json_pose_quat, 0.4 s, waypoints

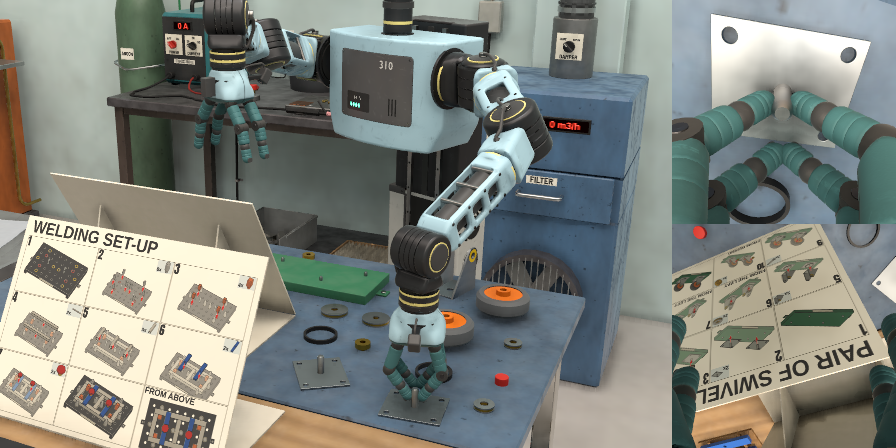R 549 56 1134, 0 0 -100, 0 100 0, 112, tips 19 -66 131, 19 66 131, -19 66 131, -19 -66 131. L 534 468 828, 0 0 -100, 57 -82 0, 6, tips 19 10 130, 19 -12 131, -19 -6 130, -19 5 130. Base. Camera 1463 1202 1495, -68 -66 -33, -70 71 1
{"right": {"position": [0.549, 0.056, 1.134], "rotation": [0.001, 0.000, -1.000, 0.001], "gripper": 0.112, "thumb": [0.019, -0.066, 0.131], "index": [0.019, 0.066, 0.131], "middle": [-0.019, 0.066, 0.131], "ring": [-0.019, -0.066, 0.131]}, "left": {"position": [0.534, 0.468, 0.828], "rotation": [0.000, -0.953, -0.301, 0.000], "gripper": 0.006, "thumb": [0.019, 0.010, 0.130], "index": [0.019, -0.012, 0.131], "middle": [-0.019, -0.006, 0.130], "ring": [-0.019, 0.005, 0.130]}, "base": [0.000, 0.000, 0.000]}

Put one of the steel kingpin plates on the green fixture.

{"left": {"position": [0.534, 0.468, 0.833], "gripper": 0.001, "thumb": [0.019, 0.001, 0.126], "index": [0.019, 0.004, 0.123], "middle": [-0.019, 0.008, 0.123], "ring": [-0.019, -0.008, 0.122]}}
